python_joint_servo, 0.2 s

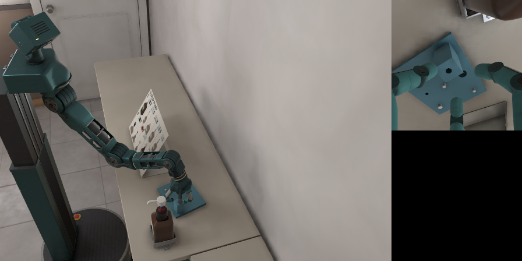R joints 27 38 75 -3 -84 -169, 545 -231 119, -13 15 -98, -78 59 19, 55, tips 0 -36 153, 31 18 152, -31 18 152. Torso joints 704. Base. Camera 463 -1207 1377, 12 75 -66, 99 -13 3
arm.servo_j([0.468, 0.663, 1.302, -0.058, -1.462, -2.952])
arm.gripper.move(0.055)
arm.move_thumb(0.000, -0.036, 0.153)
arm.move_index(0.031, 0.018, 0.152)
arm.move_middle(-0.031, 0.018, 0.152)
torso.move(0.704)
base.move(0.000, 0.000, 0.000)

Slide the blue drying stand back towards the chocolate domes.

arm.servo_j([0.468, 0.653, 1.267, -0.059, -1.417, -2.949])
arm.gripper.move(0.056)
